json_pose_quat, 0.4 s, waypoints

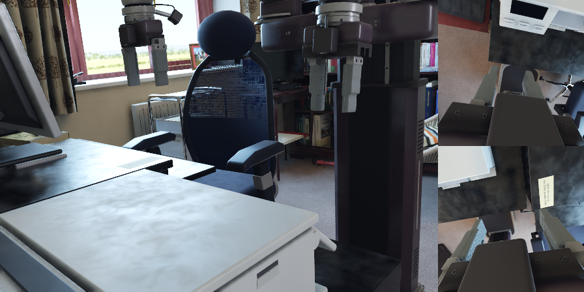R 482 -240 974, 0 0 -100, 0 -100 0, 94. L 413 168 925, 13 -1 -99, 0 -100 1, 45. Camera 989 486 1020, -68 -70 -23, -70 71 -8
{"right": {"position": [0.482, -0.240, 0.974], "rotation": [0.001, -1.000, 0.000, 0.001], "gripper": 0.094}, "left": {"position": [0.413, 0.168, 0.925], "rotation": [0.005, 0.998, 0.000, 0.065], "gripper": 0.045}}

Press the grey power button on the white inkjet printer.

{"right": {"rotation": [0.000, -1.000, 0.000, 0.000]}, "left": {"position": [0.425, 0.178, 0.856], "rotation": [0.005, 0.979, -0.001, 0.205], "gripper": 0.000}}
